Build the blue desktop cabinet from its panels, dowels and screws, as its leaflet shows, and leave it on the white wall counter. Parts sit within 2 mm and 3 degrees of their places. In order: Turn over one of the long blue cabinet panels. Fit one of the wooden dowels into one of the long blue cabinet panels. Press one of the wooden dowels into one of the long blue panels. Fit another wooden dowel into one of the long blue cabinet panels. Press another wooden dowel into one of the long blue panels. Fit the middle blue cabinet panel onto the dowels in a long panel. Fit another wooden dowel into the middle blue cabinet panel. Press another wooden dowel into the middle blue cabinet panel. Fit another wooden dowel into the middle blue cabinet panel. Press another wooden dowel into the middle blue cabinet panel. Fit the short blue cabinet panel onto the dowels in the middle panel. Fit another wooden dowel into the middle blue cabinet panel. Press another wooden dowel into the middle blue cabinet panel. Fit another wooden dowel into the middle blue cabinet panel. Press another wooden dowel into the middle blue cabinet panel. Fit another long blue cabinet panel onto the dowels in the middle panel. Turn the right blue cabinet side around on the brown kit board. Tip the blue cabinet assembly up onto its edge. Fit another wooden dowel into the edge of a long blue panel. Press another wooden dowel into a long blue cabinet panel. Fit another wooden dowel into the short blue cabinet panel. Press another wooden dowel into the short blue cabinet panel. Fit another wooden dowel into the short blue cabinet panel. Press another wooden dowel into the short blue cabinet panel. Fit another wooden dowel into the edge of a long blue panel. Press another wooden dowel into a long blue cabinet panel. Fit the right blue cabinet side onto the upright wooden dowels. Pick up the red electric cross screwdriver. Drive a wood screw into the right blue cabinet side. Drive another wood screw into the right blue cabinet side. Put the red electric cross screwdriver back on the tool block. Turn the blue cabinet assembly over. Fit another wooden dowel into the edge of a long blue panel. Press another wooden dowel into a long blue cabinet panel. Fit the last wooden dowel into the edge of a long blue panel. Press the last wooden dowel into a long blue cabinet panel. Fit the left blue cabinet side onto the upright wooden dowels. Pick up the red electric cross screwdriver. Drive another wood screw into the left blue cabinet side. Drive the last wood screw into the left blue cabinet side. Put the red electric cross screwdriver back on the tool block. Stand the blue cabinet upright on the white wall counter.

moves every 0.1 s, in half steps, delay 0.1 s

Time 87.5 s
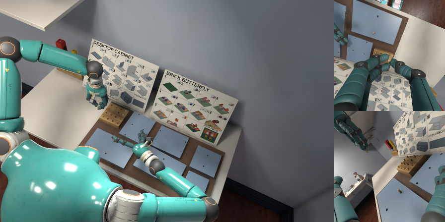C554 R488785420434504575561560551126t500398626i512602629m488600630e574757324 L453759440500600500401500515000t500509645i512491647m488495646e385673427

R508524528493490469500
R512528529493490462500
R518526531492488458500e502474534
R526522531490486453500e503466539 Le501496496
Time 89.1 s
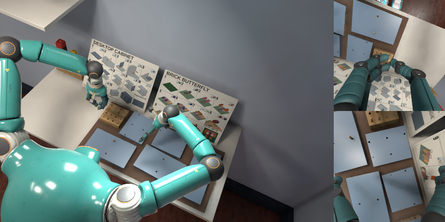C554 R521783430477595523557494582126t500398626i512602629m488600630e571721352 L453759440500600500401500515000t500509645i512491647m488495646e385672427

R534440477480484477500
R528444477483486480500
R523452480486488483500
R518460483487490488500
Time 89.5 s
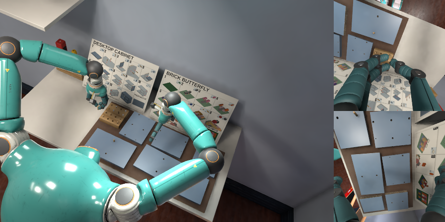C554 R529770425493599507545496589126t500398626i512602629m488600630e569712355 L453759440500600500401500515000t500509645i512491647m488495646e385672427

R512470489490494493500
R506482494494496494500
hold
hold
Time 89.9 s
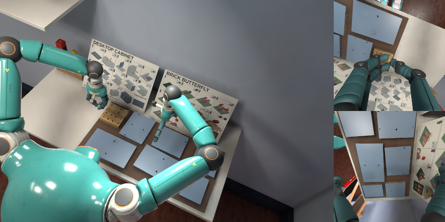C554 R532763422500600500540500592126t500398626i512602629m488600630e567708356 L453759440500600500401500515000t500509645i512491647m488495646e385672427

hold
R499520504t500507506i500492505m500492505 L503510490500516500500
R495544509t500512510i500487508m500487508 L507522479500532500500
R490566512t500512510i500487508m500487508 L512534468498546499500
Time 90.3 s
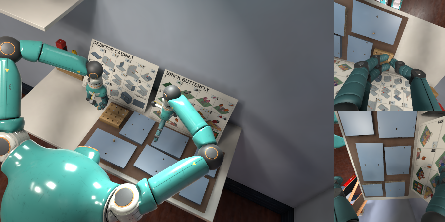C554 R532764422500600500540500592126t500399627i512600630m488599631e567709356 L453760439500600500402500519000t500509645i512491647m488495646e385672427

R489574515t500502501i500499500m500500499 L514540460499558497500
R490570514501500503500t500505504i500496502m500497502 L515542459499562497500
R490556512t500501500i500499500m500500501 L516542457498562499500
R494540506t500504503i500496503m500496503 L516544457498564499500
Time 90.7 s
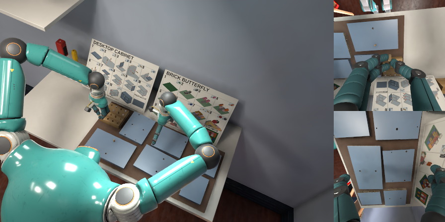C554 R530779425500600500540500592126t500408634i512591636m488591636e567716360 L456768431501600499417501556000t500509645i512491647m488495646e389676430

R496526505t500504502i500496502m500496502 L516544457499564497500
R497514503i500497502 L516544457498562499500
Rt500498499i500501499m500499500 L516544457498562499500
Rt500500501i500500501m500498501 L515544459498562499500e539522510
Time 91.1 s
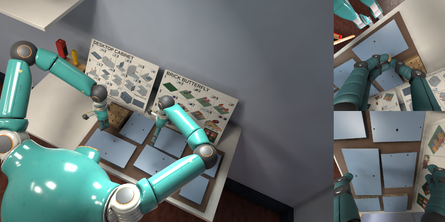C554 R529786427499600500540500592126t500413637i512586638m488585639e566720362 L460779420500600497458503591000t500509645i512491647m488495646e398683434

Rt500502501i500499501m500497502e498492499 L515542459499562497500
L516542457499562497500
Rt500501501i500501500m500503499 L516542457498562499500
Rt500502502i500499501m500501500 L512542460498558499500
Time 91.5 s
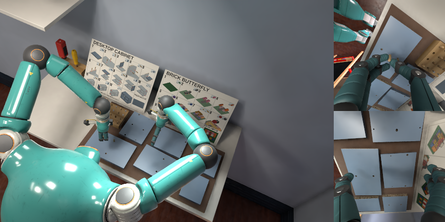C554 R529785427499600501540500592126t500414638i512586639m488583640e566718361 L463787412500600496499504600000t500509645i512491647m488495646e404687435

Rt500503502i500498501m500499500 L513536466498550499500
Rt500499499i500499500m500501499 L510536474498536499500
L507536483501524498500
Rm500502499 L502530492501512498500
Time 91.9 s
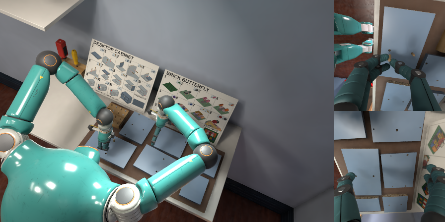C554 R529786427499600500540500592126t500416640i512585640m488584640e566719361 L465796404498600495535505593000t500509645i512491647m488495646e413693436

Ri500501500 L501520498500504500500
L500512500
L500506500
hold
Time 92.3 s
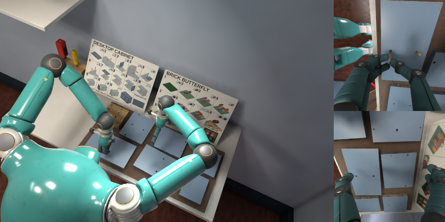C554 R529785427499600500540500592126t500413638i512586639m488586639e566719361 L465801403498600495541505591000t500509645i512491647m488495646e416697437

hold
hold
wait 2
L499510502
L499520504499500502500
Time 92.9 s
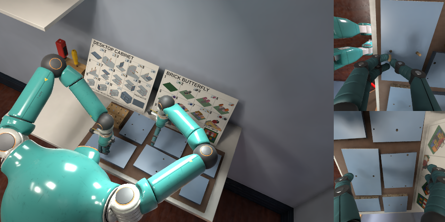C554 R529785427499600500540500592126t500413638i512586639m488586639e566719361 L465802403498600496541505591000t500509645i512491647m488495646e416697437

L499528504497500503500
L499530502
L500522500499500502500
L500510500
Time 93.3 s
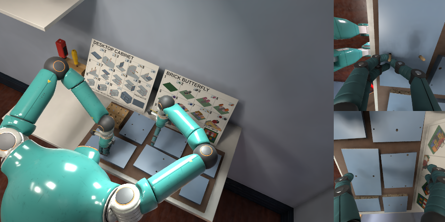C554 R529786427499600500540500592126t500413638i512586639m488586639e566719361 L465807404496600494541507591000t500509645i512491647m488495646e417701438

L500506500
L500506500
L500504500
L500504500
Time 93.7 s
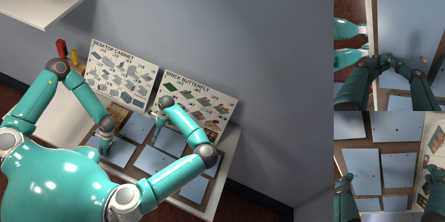C554 R529785427499600500540500592126t500413638i512586639m488586639e566719361 L465808404496600494541507591000t500509645i512491647m488495646e418702438

hold
hold
hold
Li500504498
Lt500499500i500502499
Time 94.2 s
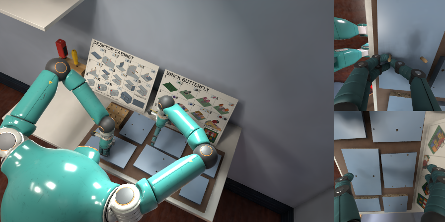C554 R529786427499600500540500592126t500413638i512586639m488586639e566719361 L465809404496600494541507591000t500509645i512491647m488495646e418703438

Lt500501500i500499500
Lt500502500i500498500m500498500
Lt500504500i500497500m500496500
Lt500504500i500496500m500495500
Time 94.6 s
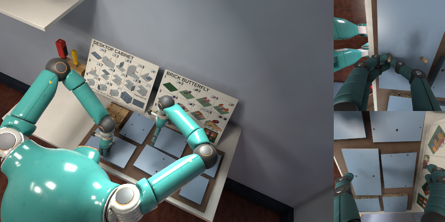C554 R529786427499600500540500592126t500413638i512586639m488586639e566719361 L465809404496600494541507591002t500510645i512489647m488494646e418703438

Lt500504500i500496500m500494501
Lt500503500m500495501
Li500499500m500496501
hold
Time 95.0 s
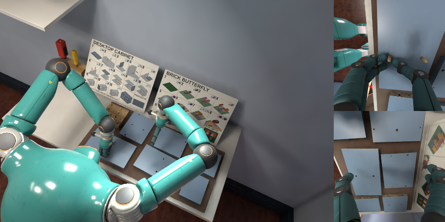C554 R529786427499600500540500592126t500413638i512586639m488586639e566719361 L465809404496600494541507591011t500515645i512486647m488488646e418703438

Lm500498500
L500498500
L500492500
L500480500
L500470500
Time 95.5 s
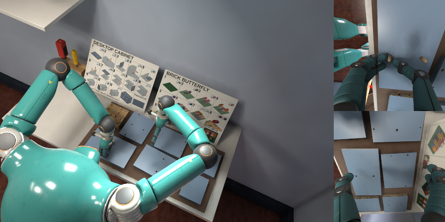C554 R529786427499600500540500592126t500413638i512586639m488586639e566719361 L465807404496600494541507591013t500515645i512485647m488486646e418701438

L500476500e493478496
L500488500
L500496500
hold
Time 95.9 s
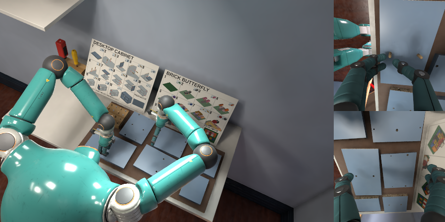C554 R529785427499600500540500592126t500413638i512586639m488586639e566719361 L465803404496600494540507591013t500515645i512485647m488486646e417699437

hold
L492500493
L485500489501500498500
L485500489
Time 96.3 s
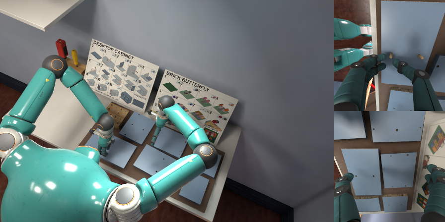C554 R529786427499600500540500592126t500413638i512586639m488586639e566719361 L464803403496600494540507591013t500515645i512485647m488486646e417698437

L488500492501500498500
L493502496
L499504497
L501506498
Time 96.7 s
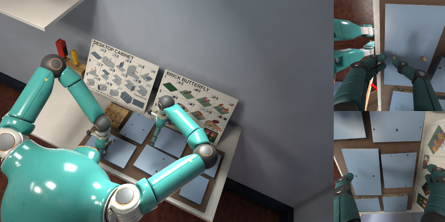C554 R529785427499600500540500592126t500413638i512586639m488586639e566719361 L462803401497600495541506591013t500515645i512485647m488486646e415697437

L500506500
L499508502
L499510502
L500512500
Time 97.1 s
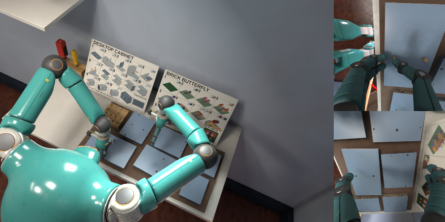C554 R529785427499600500540500592126t500413638i512586639m488586639e566719361 L462805401497600495541506591013t500515645i512485647m488486646e416698437

L500514500
L500516500
L501518498t500502501
L499520497t500503502
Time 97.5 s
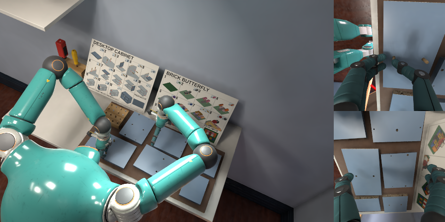C554 R529786427499600500540500592126t500413638i512586639m488586639e566719361 L462807402498600496541505591011t500513644i512485647m488486646e417700438

L499520497
L499518496t500505503
L497516495
Lt500507504
